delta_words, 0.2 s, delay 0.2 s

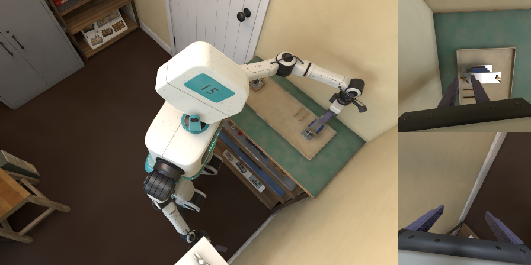R 103 1627 11, 62 77 -15, -65 61 44, 128. L 645 1144 598, 0 100 0, -67 0 -74, 37. Base. Camera 2038, 0 91 41, 100 0 0

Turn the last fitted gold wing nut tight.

R right 0 L down 1 cw 38 close 37 B500500500
